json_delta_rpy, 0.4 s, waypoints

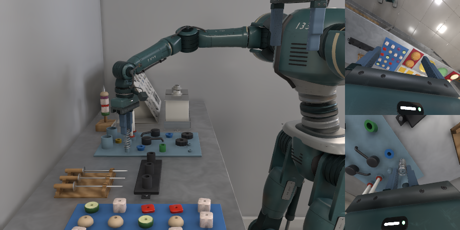R 604 -214 962, 0 -1 -100, 66 76 -1, 23. L 351 348 1294, 0 0 -100, 0 100 0, 110. Base. Camera 763 942 1341, -26 -93 -27, -96 27 0

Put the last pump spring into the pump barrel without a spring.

{"right": {"position": {"x": -87.1, "y": -86.8, "z": 85.6}, "rotation": {"roll": 0.2, "pitch": 0.3, "yaw": 0.0}, "grip": 0.18}, "left": {"position": {"x": -0.1, "y": 0.0, "z": 0.0}}, "base": {"forward": 0.1, "left": 0.1, "turn_left": 0.0}}
